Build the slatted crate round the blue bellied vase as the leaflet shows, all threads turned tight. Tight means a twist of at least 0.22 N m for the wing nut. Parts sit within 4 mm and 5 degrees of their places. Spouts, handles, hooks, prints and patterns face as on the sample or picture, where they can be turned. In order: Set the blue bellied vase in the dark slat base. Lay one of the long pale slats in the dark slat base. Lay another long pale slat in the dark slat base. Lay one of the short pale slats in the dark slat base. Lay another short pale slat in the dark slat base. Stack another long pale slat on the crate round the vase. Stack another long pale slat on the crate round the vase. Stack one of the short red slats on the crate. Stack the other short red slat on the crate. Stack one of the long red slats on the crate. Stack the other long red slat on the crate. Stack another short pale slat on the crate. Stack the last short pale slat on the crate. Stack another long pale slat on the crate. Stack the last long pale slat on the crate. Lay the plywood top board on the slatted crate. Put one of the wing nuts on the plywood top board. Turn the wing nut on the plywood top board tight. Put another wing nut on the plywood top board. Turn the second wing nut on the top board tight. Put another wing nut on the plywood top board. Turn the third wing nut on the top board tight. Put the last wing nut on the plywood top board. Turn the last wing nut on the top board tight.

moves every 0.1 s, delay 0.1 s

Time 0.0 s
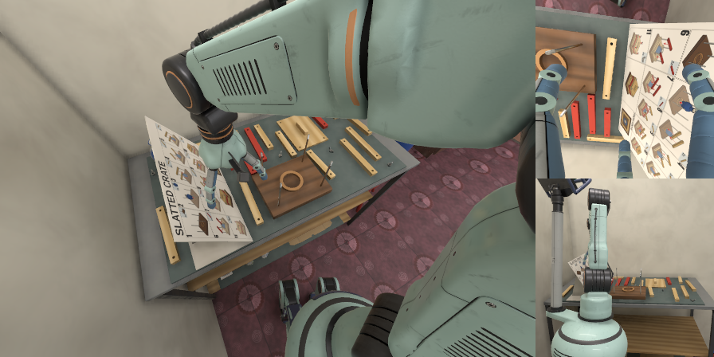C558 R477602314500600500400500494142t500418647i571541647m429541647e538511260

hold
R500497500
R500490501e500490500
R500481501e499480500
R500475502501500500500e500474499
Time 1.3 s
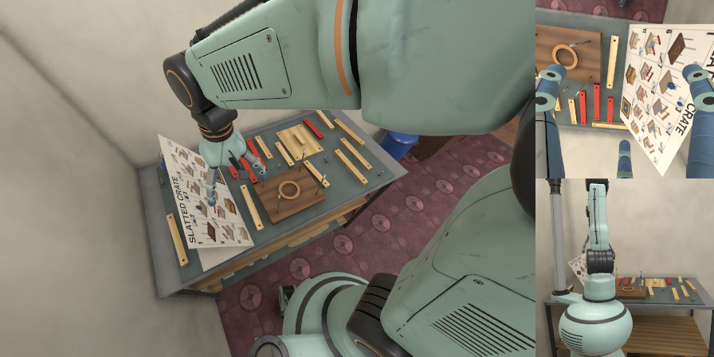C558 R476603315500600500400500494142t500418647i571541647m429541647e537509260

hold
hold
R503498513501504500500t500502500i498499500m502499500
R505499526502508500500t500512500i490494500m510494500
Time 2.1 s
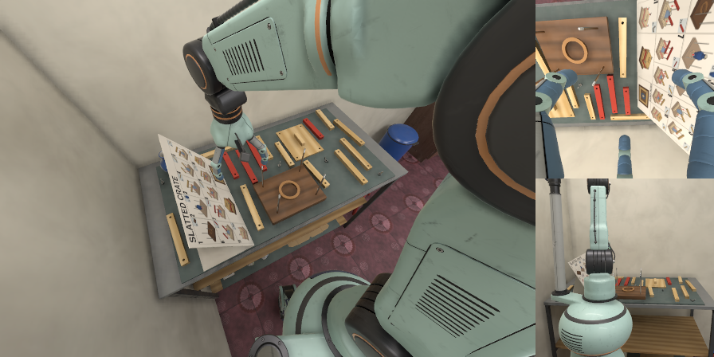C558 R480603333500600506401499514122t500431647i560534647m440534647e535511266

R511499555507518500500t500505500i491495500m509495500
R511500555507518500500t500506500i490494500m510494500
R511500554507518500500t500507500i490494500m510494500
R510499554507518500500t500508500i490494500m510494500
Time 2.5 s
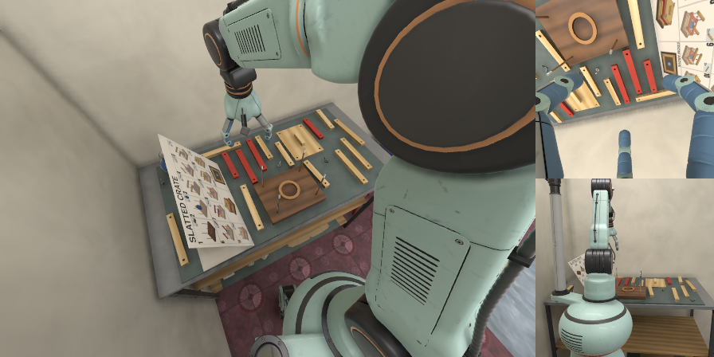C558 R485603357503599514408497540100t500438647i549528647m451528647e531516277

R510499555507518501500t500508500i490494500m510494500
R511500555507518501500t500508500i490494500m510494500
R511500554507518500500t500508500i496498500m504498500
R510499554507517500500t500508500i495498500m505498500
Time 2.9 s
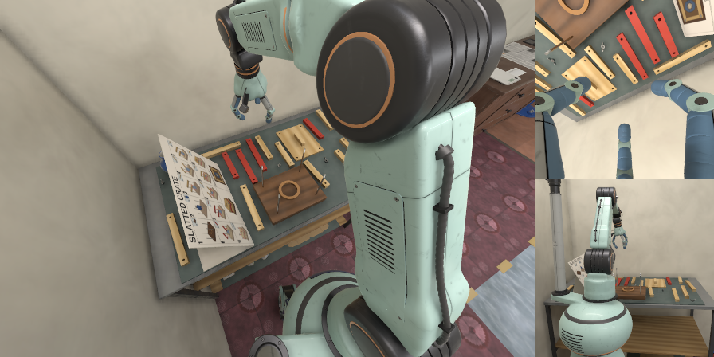C558 R490603381507597522423492563076t500448647i537521647m463521647e527524291

R509499550506516500500t500511500i497499500m503499500
R509500545506515500500t500501500i496497499m504497499
R506500536505512500500t500505499i491494498m509494498
R505500526504508500500t500501500i499499500m501499500
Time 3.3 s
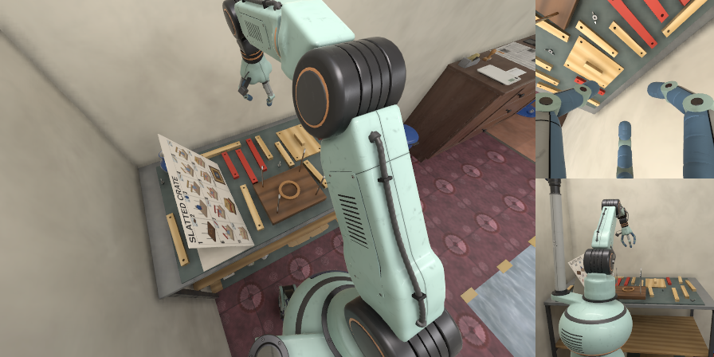C558 R494603402513596527440486579065t500456647i533519646m466519646e524537305

R502500513503504500500t500506499i496498499m504498499
Rt500504500i504503501m496503501
hold
hold
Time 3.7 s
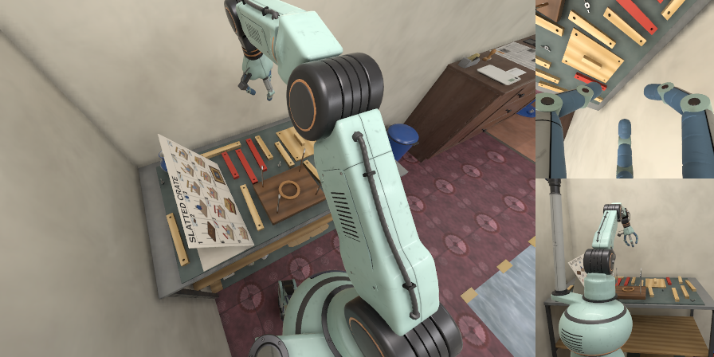C558 R495603407514595529444484581058t500461646i531518646m469518646e522544310

Ri502501500m498501500 B500500501
B499504508
B498511521
R498500499500500500500 B497518535
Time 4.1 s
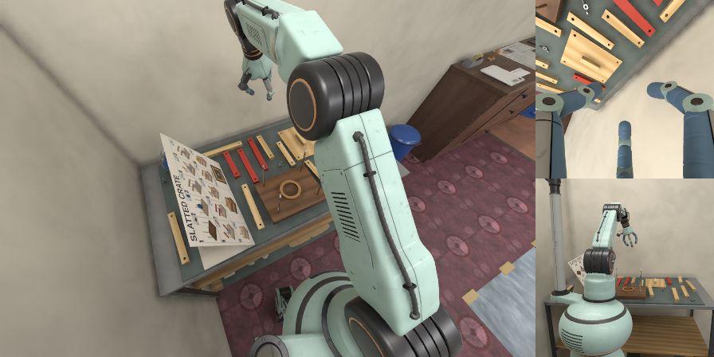C558 R495603407514595529444483581062t500461646i534520646m466520646e522544310

B496524548
B495528557
R500499500 B494531564
B494532566
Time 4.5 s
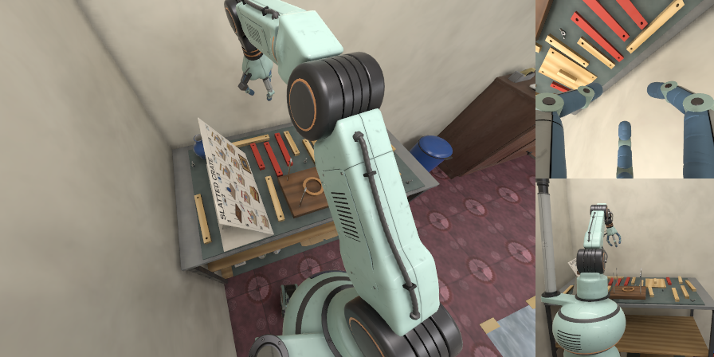C558 R495603407514595529444484581062t500461646i534520646m466520646e526543311

B494532563
B494528556
B495523548
B497518537
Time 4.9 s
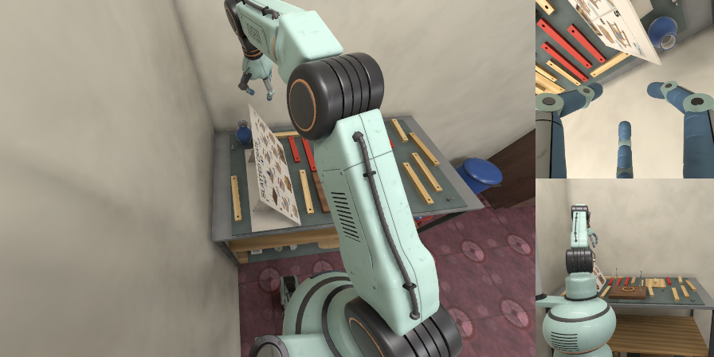C558 R495603407514595529444484581062t500461646i534520646m466520646e526544311

B498511523
hold
hold
hold
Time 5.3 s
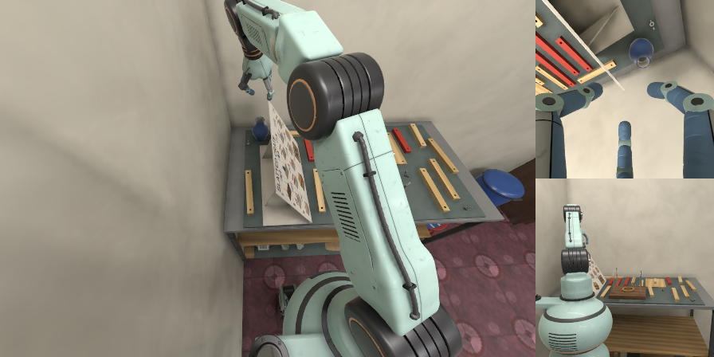C558 R495603407514595529444484581062t500461646i534520646m466520646e523544310

hold
hold
hold
hold
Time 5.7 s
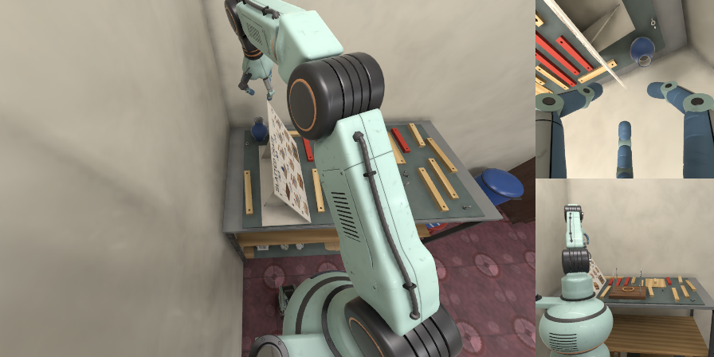C558 R495603407514595529444484581062t500461646i534520646m466520646e523544310

R499500500i499499500m501499500
R491498499t500502500i497498500m503498500
R483499499501500499500t500506499i492495498m508495498
R478514503502500499500t500502500i498499500m502499500
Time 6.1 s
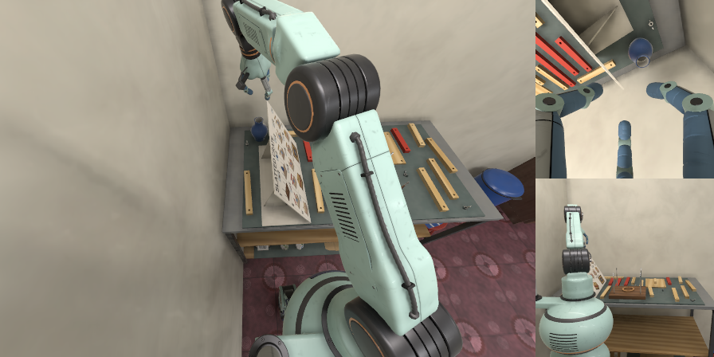C558 R492602407514595529444483581059t500462646i532519646m468519646e521544310

R477531507503500499500t500499500i502501500m498501500
R482544512503500499500t500497501
R490548516504500498500
R495551518504500498500
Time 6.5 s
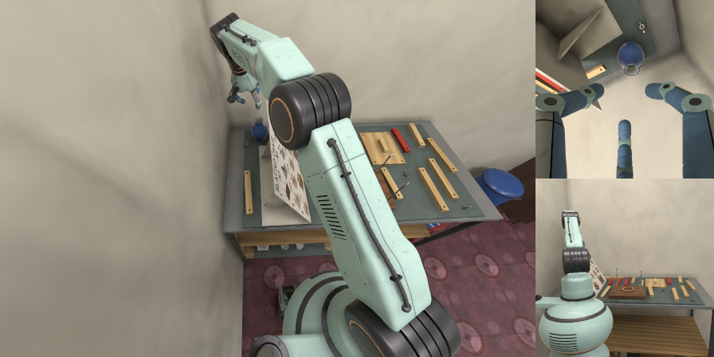C558 R484616411516593533444481581058t500463646i532519646m468519646e516552313

R499551519504499498500
R503548520504499499500
R506545519504500499500
R507538516
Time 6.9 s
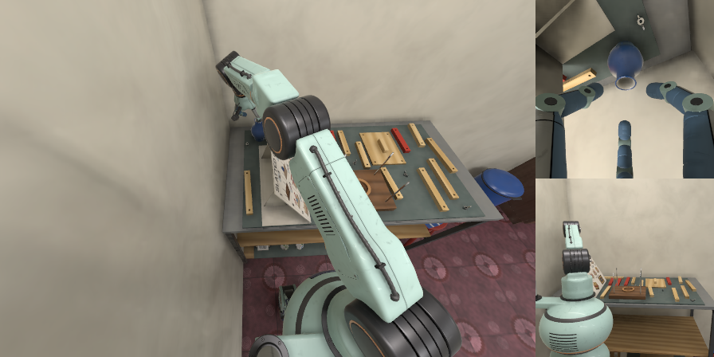C558 R484638419518591538443479579060t500462647i533519646m467519646e513565319

R505529512502500499500
R503516507
hold
hold
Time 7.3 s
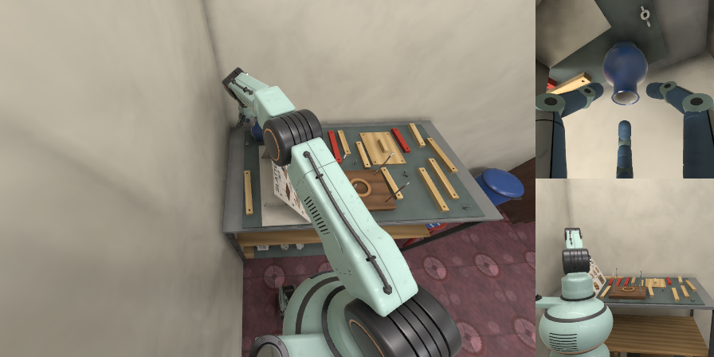C558 R486648424520590540443477579060t500462647i533519646m467519646e513576322

hold
R498490497
R496480493
R495473488
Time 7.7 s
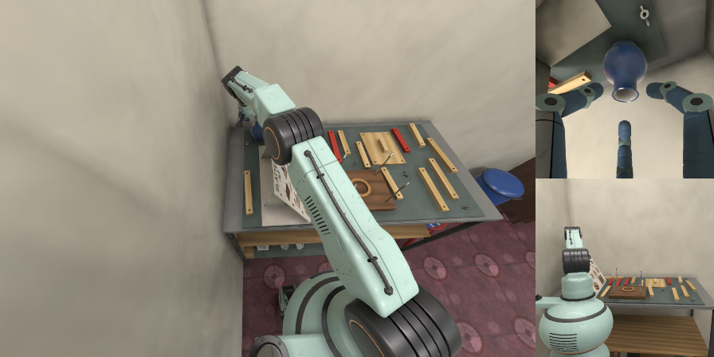C558 R486645423519589540443477579060t500462647i533519646m467519646e513574322

R494472486
R494474488
R495481491
R497490495
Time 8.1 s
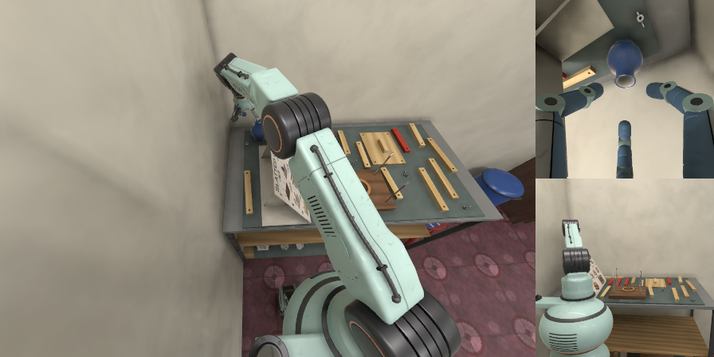C558 R483634418520589540443477579060t500462647i533519646m467519646e512563318

hold
hold
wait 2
R503508504
R505517510
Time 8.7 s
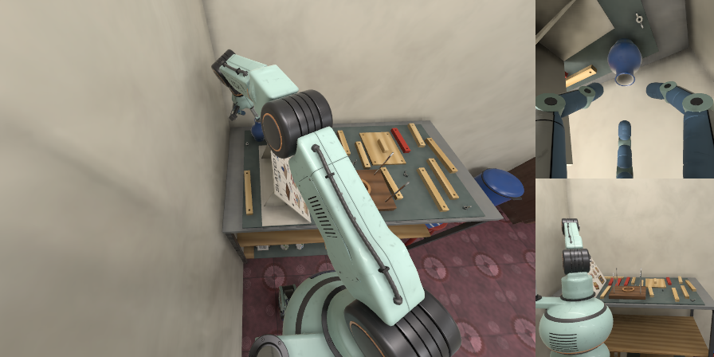C558 R483632417520589540443477579060t500462647i533519646m467519646e512562317

R506527514
R506531514
R505527511501500501500
R504520508
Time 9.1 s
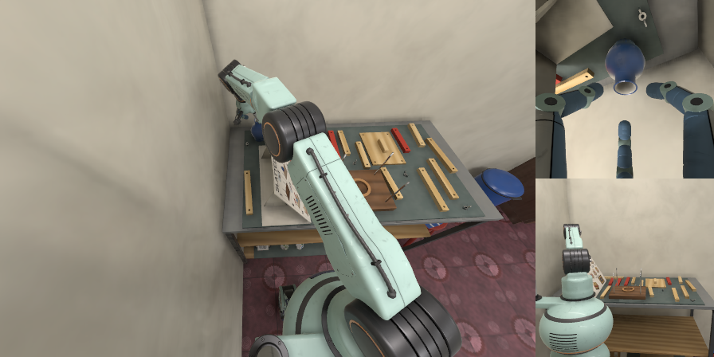C558 R485643422520590540443478579060t500462647i533519646m467519646e512571321

R502511505
hold
R500500500
hold
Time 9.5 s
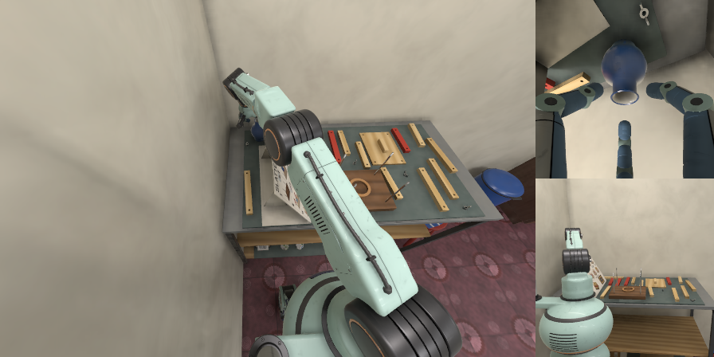C558 R486649424519589540443476579060t500462647i533519646m467519646e513576322

R500498499
R498491497
R497481493
R495473488
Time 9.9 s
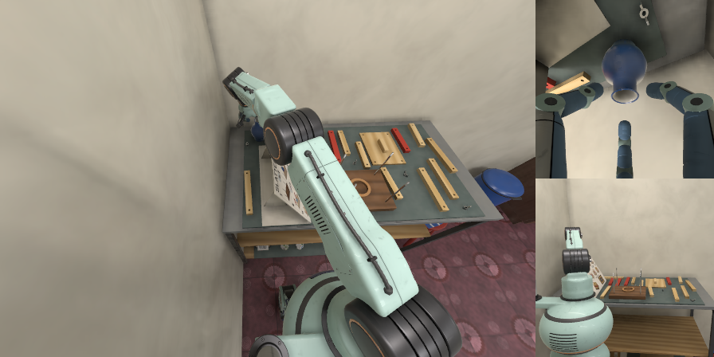C558 R486647424519589541443476579060t500462647i533519646m467519646e513574322

R493471486
R494475487
R496482491
R498490495
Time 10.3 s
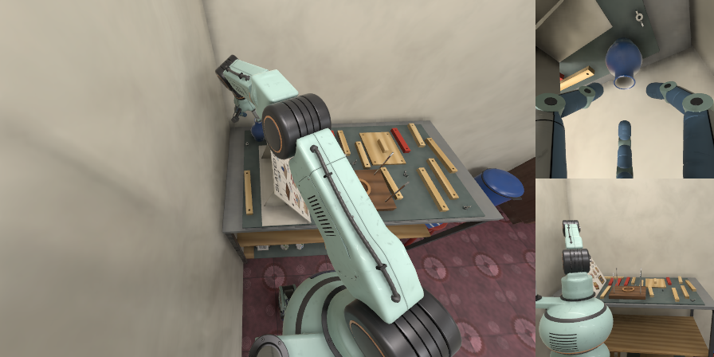C558 R484635419519589541443476579060t500462647i533519646m467519646e513563318

hold
hold
hold
R502508504
R504517509
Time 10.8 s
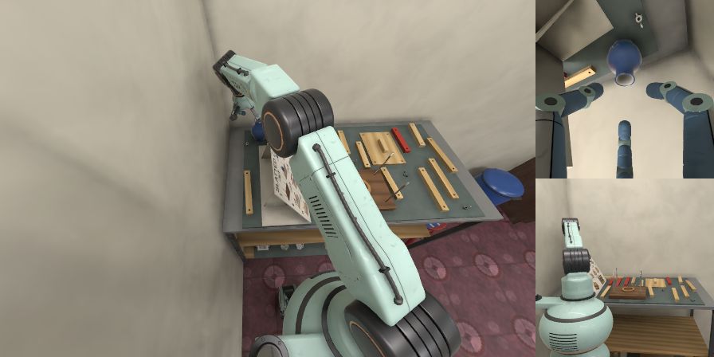C558 R483633417519589541443476579060t500462647i533519646m467519646e513561317

R506526512
R506530513
R505527511500500499500
R504520509
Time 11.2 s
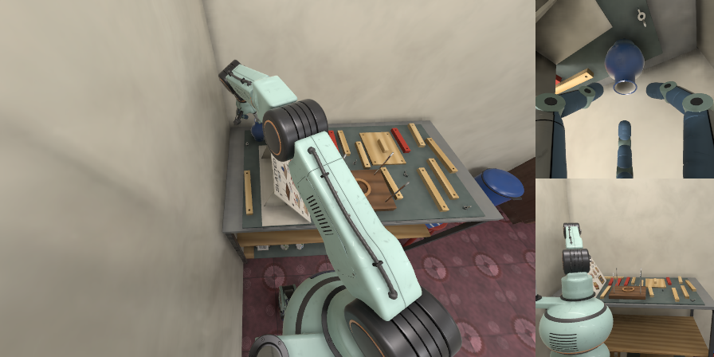C558 R485643422519590540443477579060t500462647i533519646m467519646e513570320

R502510504
R501503501
hold
hold
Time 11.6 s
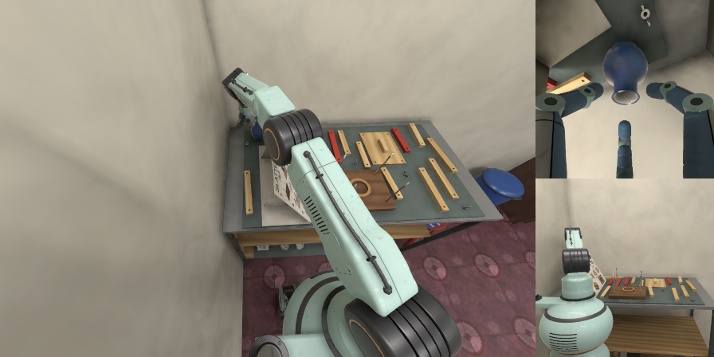C558 R486648424520589540443477579060t500462647i533519646m467519646e513576322

R498491497
R496481493
R494472488
R494471486
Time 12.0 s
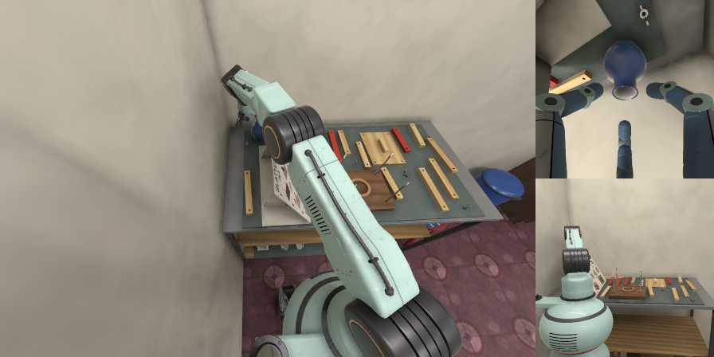C558 R486644423520589541443477579060t500462647i533519646m467519646e513572321

R495475487
R496482490
R497490495
hold
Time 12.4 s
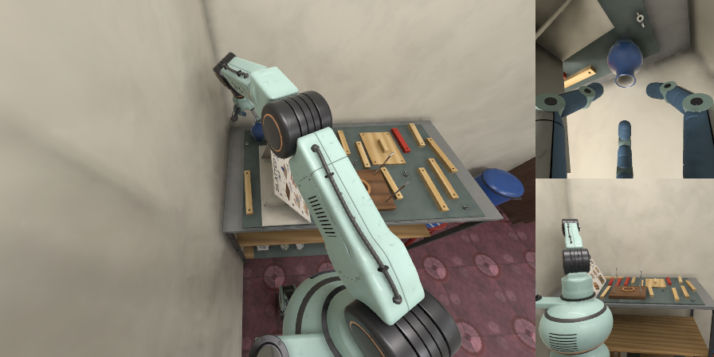C558 R483633417520589541443477579060t500462647i533519646m467519646e512562317

hold
hold
R502508505
R504517510
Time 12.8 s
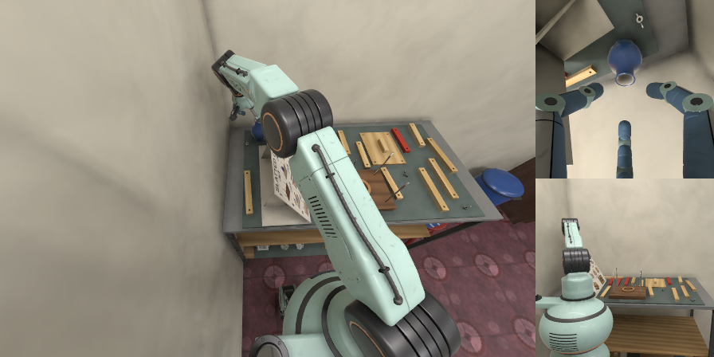C558 R483633417520589540443477579060t500462647i533519646m467519646e512561317

R506527513
R506531514
R505527512
R504520509
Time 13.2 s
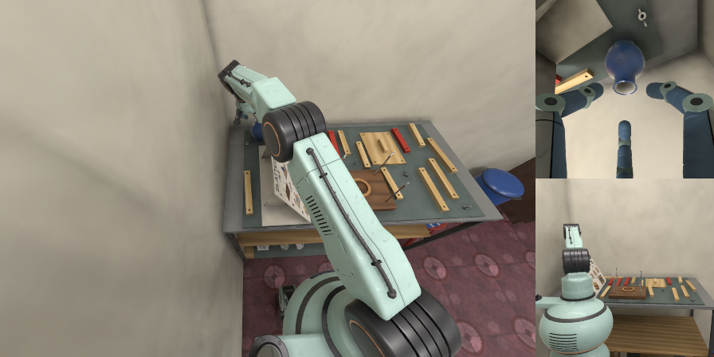C558 R485643422520589540443477579060t500462647i533519646m467519646e512571321

R503511504501499501500
hold
R500499500500500500500
hold
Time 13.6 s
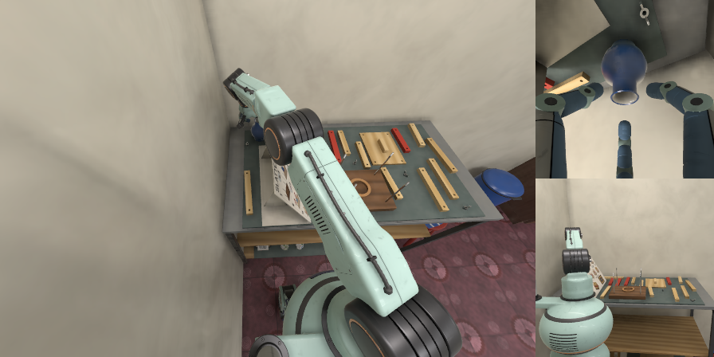C558 R486649424519589541442476578060t500462647i533519646m467519646e513575322

hold
R498490497
R496480493
R495473488
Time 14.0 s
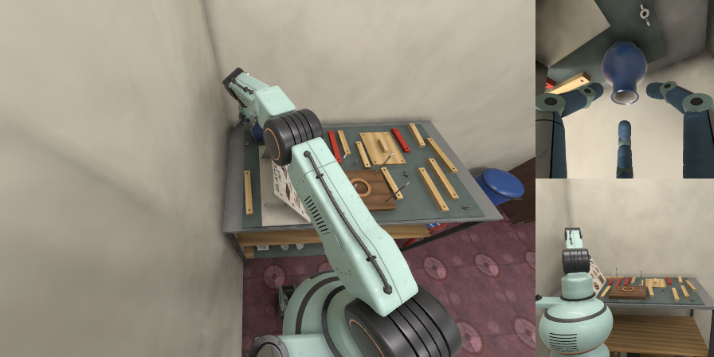C558 R486647424519589540443477579060t500462647i533519646m467519646e513575322

R494471486
R494474487
R496482490
R498491495
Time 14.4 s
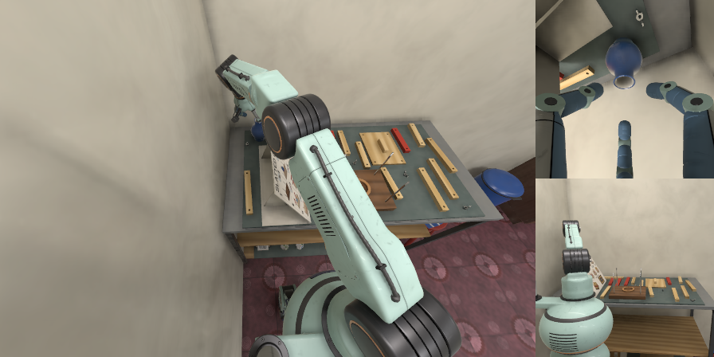C558 R484635419519589541443476578060t500462647i533519646m467519646e512563318

hold
R500500500
hold
R500502501
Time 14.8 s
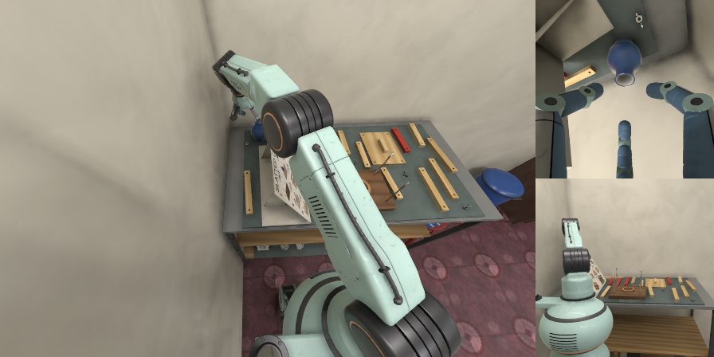C558 R483633417519589541443477578060t500462647i533519646m467519646e513561317

R502511505
R504521510
R506527513
R506529514
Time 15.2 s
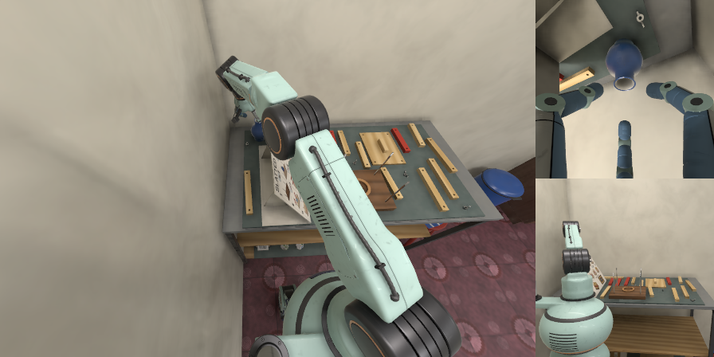C558 R484639420519590540443477579060t500462647i533519646m467519646e512565319

R506528514
R506526513501500500500
R505522510
R504517508
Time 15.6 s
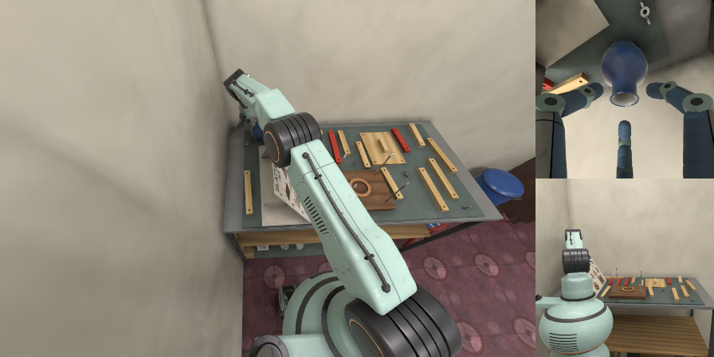C558 R487651426519589541443477579060t500462647i533519646m467519646e513578323

R503516507
R503515507
R502509504
hold
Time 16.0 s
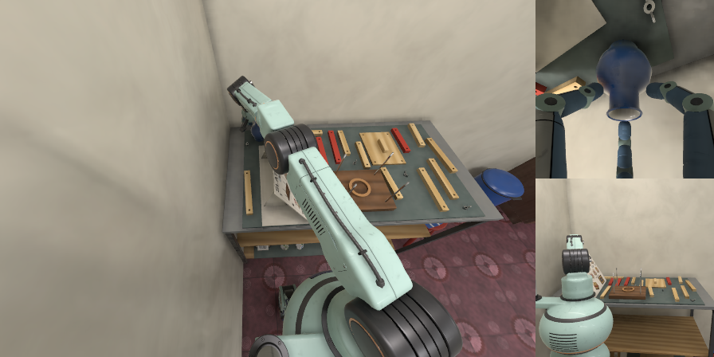C558 R488658429519589541443477579060t500462647i533519646m467519646e513588325

hold
hold
R500501502
R501501503
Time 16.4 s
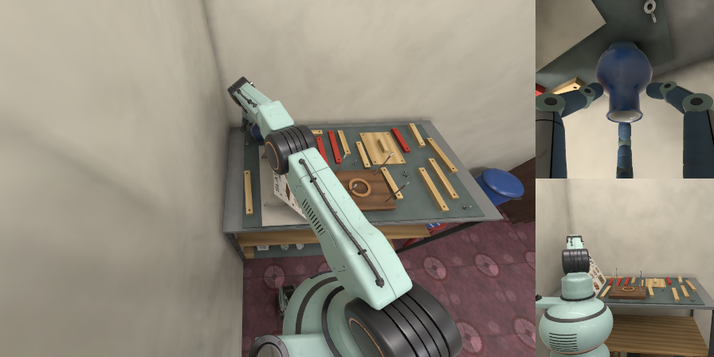C558 R488658429519589541443476578060t500462647i533519646m467519646e513588325

hold
R501500501
hold
R500501500
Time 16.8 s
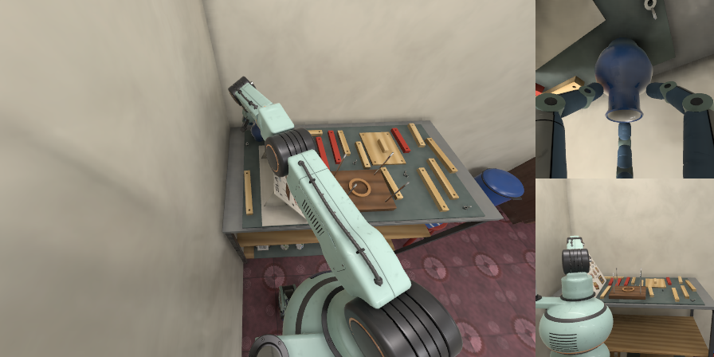C558 R489658430519589541443476578060t500462647i533519646m467519646e513591326

Rt500506500i496497501m504498501
Rt500512500i490494501m510494501
Rt500512500i490494500m510494500
Rt500512500i489494500m511494500
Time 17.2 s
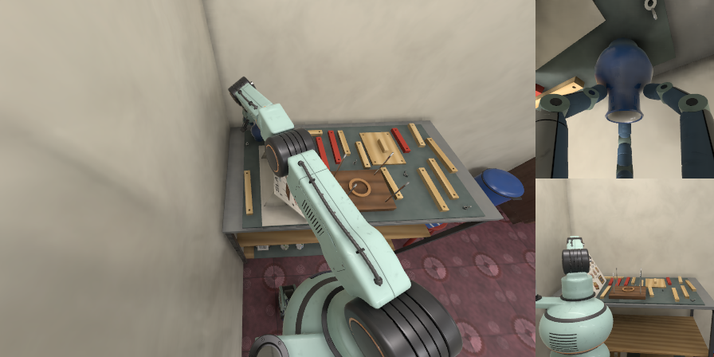C558 R489658430519589541443476578047t500470647i528516647m472516647e513591326

Rt500501500i488494500m511494500
Rt500505498i495497498m505497498
Rt500513494i485490492m515491492
Rt500523490i477486485m525488485
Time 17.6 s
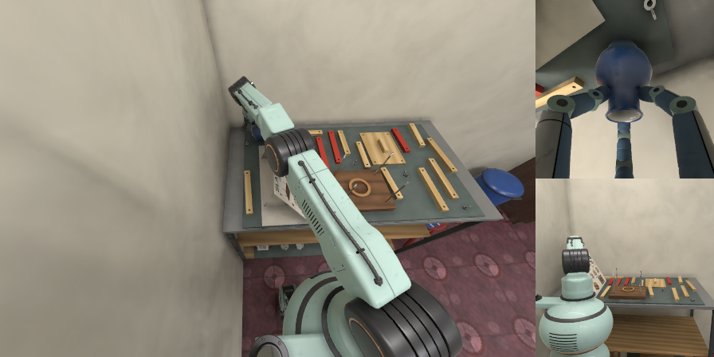C558 R489658430519589541443476578038t500472647i523514648m477512648e513591326

Rt500524489i474483483m526486484
Rm524487486
Rt500522490i475483485
hold
hold
